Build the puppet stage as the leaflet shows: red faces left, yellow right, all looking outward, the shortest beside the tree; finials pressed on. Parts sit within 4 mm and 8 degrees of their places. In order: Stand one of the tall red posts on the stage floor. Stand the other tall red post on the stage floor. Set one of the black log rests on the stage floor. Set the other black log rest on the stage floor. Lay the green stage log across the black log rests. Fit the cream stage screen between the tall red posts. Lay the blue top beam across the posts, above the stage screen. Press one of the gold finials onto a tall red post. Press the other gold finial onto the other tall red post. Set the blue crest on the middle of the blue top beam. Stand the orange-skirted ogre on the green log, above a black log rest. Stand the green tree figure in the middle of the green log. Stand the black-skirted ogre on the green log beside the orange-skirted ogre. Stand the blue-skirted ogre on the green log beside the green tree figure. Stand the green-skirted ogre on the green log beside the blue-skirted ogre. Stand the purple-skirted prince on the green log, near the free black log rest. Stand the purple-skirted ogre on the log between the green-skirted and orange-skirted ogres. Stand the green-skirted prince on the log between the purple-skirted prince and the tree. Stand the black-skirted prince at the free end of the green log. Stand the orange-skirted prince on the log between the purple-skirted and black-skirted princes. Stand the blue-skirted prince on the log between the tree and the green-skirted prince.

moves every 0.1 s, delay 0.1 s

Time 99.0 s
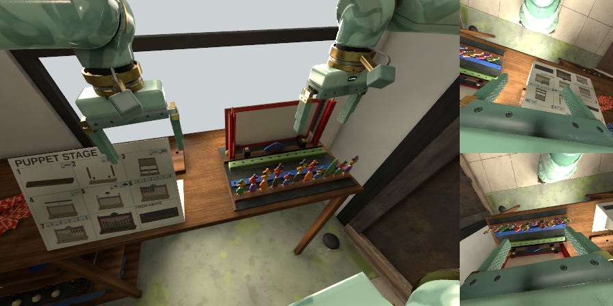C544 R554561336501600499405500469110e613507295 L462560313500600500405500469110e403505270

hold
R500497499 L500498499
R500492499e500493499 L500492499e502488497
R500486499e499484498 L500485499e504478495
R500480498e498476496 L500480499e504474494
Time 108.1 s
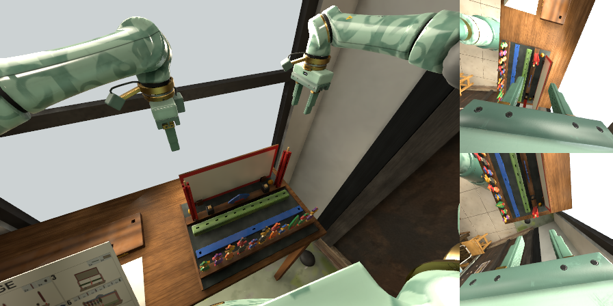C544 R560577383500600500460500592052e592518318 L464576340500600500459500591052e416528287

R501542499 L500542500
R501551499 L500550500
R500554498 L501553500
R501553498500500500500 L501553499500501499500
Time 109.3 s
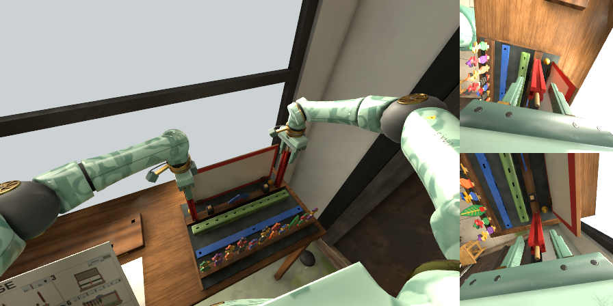C544 R560634381501600499460501592052e587547323 L464633340501600500460501592052e420564285

hold
R500499500
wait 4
R500499499500500500460 L500499500500500500460
R500499499500500500460 L500499500500500500460
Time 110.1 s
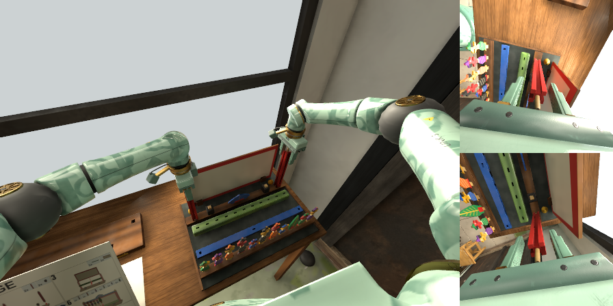C544 R560635381500600499460501592052e587548323 L464634340501600500460501592051e420564285

R500500500500500500460 L500499499500500500462
R500500500500500500477
hold
hold
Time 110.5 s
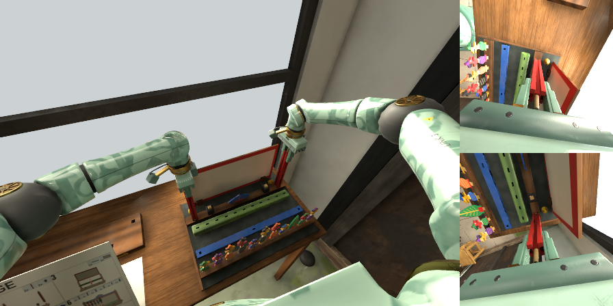C544 R560635382501600499460501592024e587548323 L464634340501600500460501592024e420564285

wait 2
R500491499 L500490500
R500481499 L499479500
R500469499 L494469499
R497461498 L486465498
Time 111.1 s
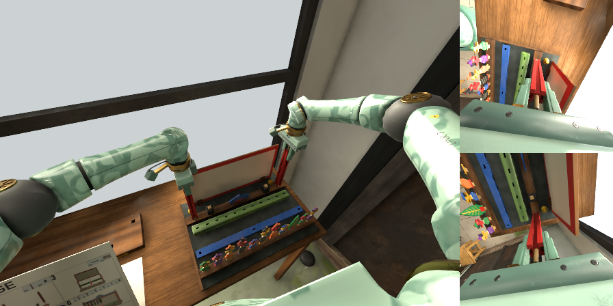C544 R560631381501600500460501592024e589545322 L464629340501600500460501592024e419562285

R484463491500501500500 L469474497500502500500
R470472484499503500500 L453487497499503500500
R461482479499504500500 L446492497499504500500
R457490477500504500500 L445493497500504501500
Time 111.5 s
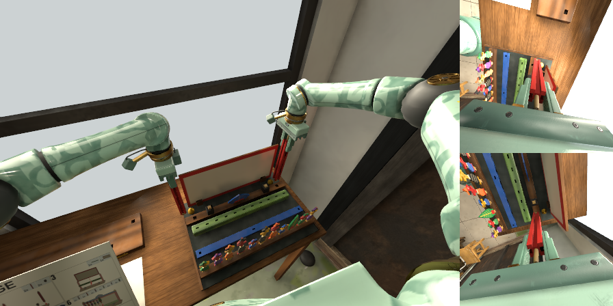C544 R553616378500600500462501592024e591537322 L451619340501600500462501593024e407556282

R457494477500504500500 L446493497500504501500
R457495477500505501500e484494506 L446492497500505501500
R456495477500505501500e480492507 L446493497500505501500
R456495477500505500500e479496507 L446493497500504500500
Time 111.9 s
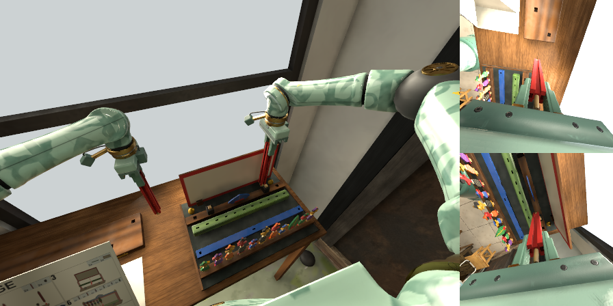C544 R534613368500600500468500595024e586533324 L427615339500600500469500595024e395554274

R456495477500504500500e479498506 L446493497500504500500
R458496477500504501500 L448493497500504501500
R465495480 L456493497500503501500
R474496485500502500500 L466495498
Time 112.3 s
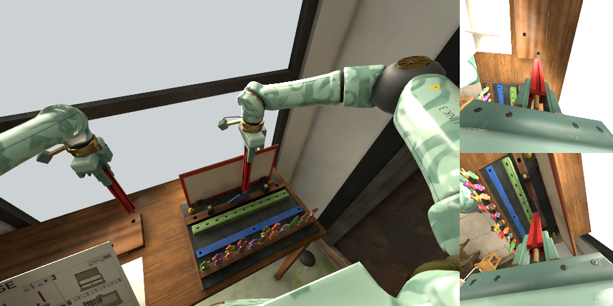C544 R515611358500600500475500597024e576532327 L403613338500600499475501597024e387553267

R486498492 L481497498
hold
L500499500
R501500500
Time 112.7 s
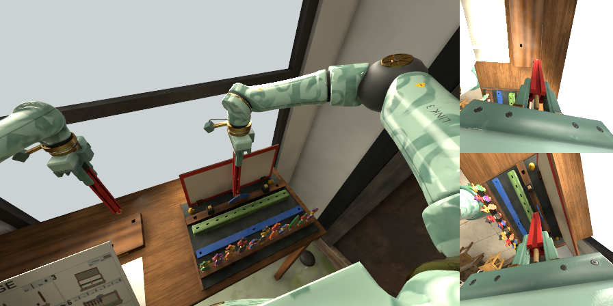C544 R508610354501600500477500597024e571532328 L393611337500600500476500597024e385552265

hold
B500504501
R500499499 B501512504
B502520507
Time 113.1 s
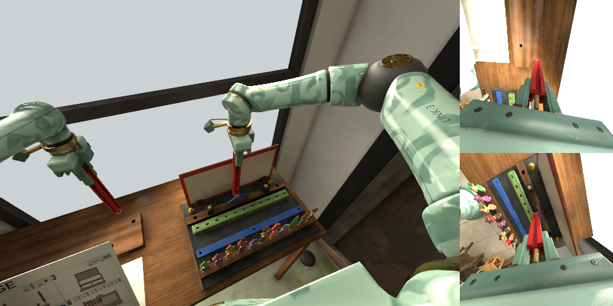C544 R508610354500600500477500597024e569532327 L393611337499600500476500597024e383552265

R497499498500500500500 B502527510
R497499499 B502535512
B503541514
B503546516
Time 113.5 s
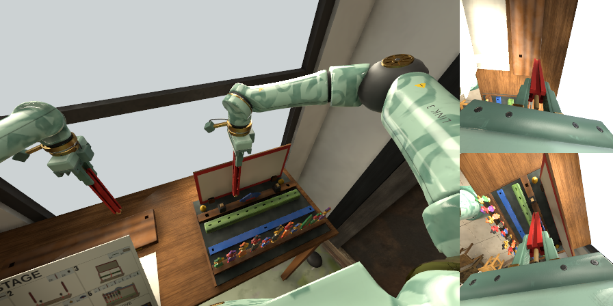C544 R508610354500600500477500597024e571532327 L393611337500600500476500597024e385552265

B503550518
B504553518
B504555519
B503556520
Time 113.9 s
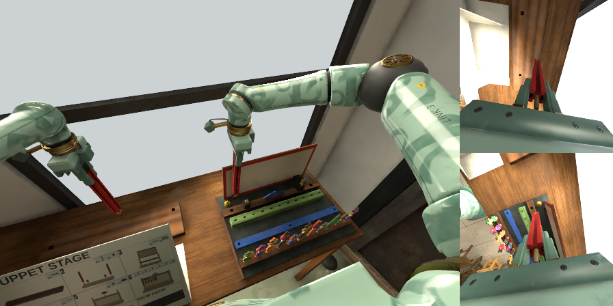C544 R508610354500600500477500597024e571532328 L393611337500600500476500597024e385552265

B503555519
B504553518
B503550518
B503546516
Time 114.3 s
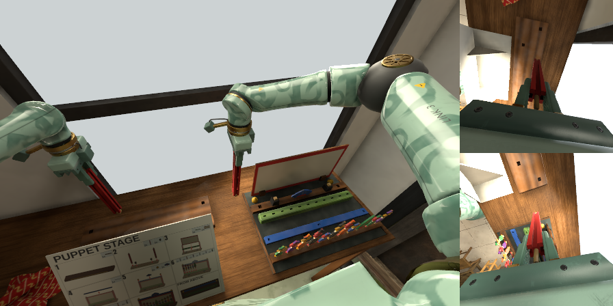C544 R508610354500600500477500597024e571532328 L393611337500600500476500597024e386553266

B503541514
B502535512
B502528510
B502520507
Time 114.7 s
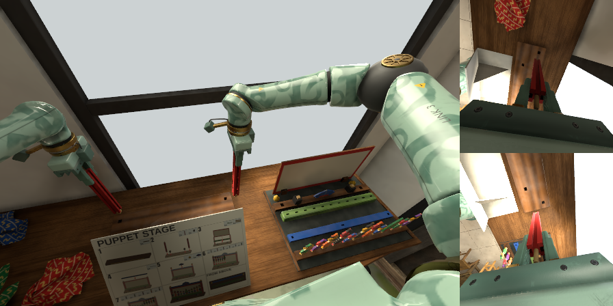C544 R508610354500600500477500597024e572532328 L393612337500600500476500597024e386553266

B501512504
hold
hold
hold
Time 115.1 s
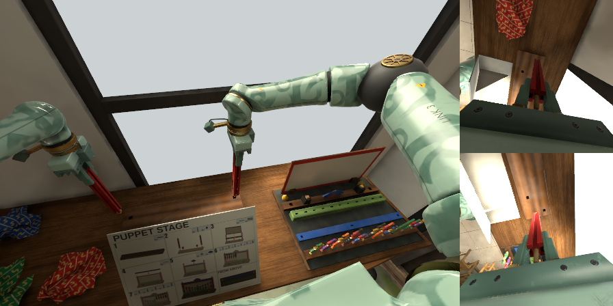C544 R508610354500600500477500597024e572532328 L393612337500600500476500597024e386553266

hold
hold
hold
hold
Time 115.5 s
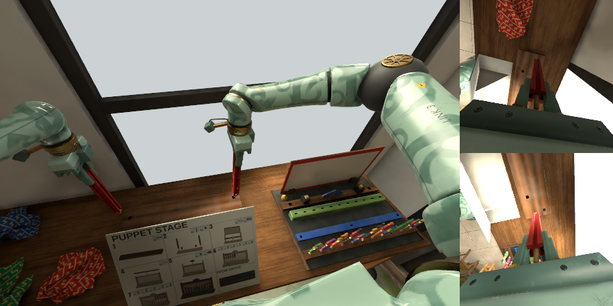C544 R508610354500600500477500597024e571532328 L393611337500600500476500597024e385552266

hold
R500511508 L502510502
R498524517 L502522505
R497533523 L503530508500501499500
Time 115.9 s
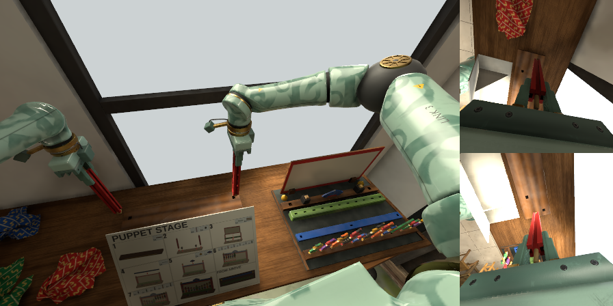C544 R508614357500600500477500597024e568535329 L393615338500600500476500597024e387555267

R498535524 L503531508
R499528516 L502524504
R500518506 L501515501
R500508500 L501506499
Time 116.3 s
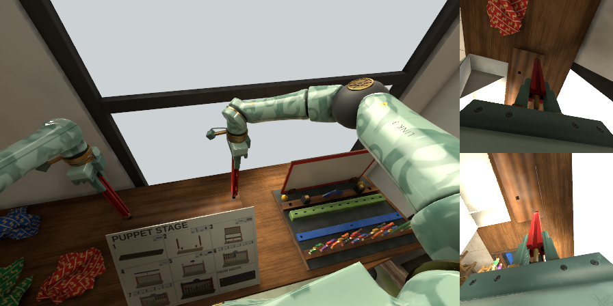C544 R507626364500600499477501597024e563543329 L395626340501600499477501597024e391560269

hold
L500500499
hold
hold
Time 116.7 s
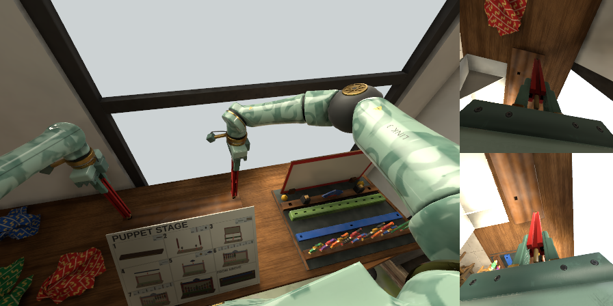C544 R507629365500600500477500597024e562544329 L395628341501600500477500597024e392561269

hold
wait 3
L501500500
R500502499 L501502500
R500504499 L500503499
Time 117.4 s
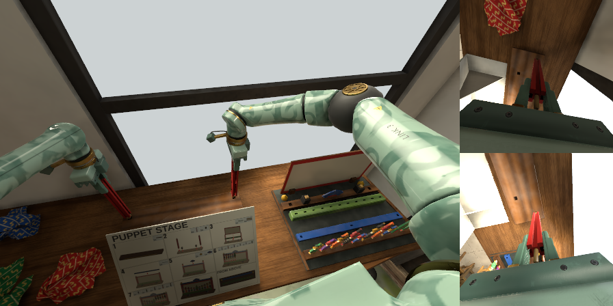C544 R507629365500600500477500597024e562544329 L395628341501600500477501597024e392561269

R501505500 L500504499
R501504500 L500504499
R500504499 L500504500
R500504499 L500503500
